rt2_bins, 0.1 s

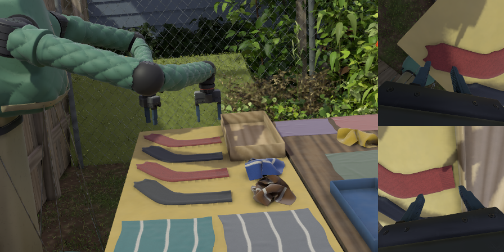R 771 78 107, 0 -1 -100, 100 9 0, 79. L 503 197 78, 0 0 -100, 66 -76 0, 46. Base. Camera 821 -2072 679, -6 96 -27, 100 4 -8

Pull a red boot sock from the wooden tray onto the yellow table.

0 128 129 118 129 128 128 143 128 129 122 128 128 128 148 128 128 128
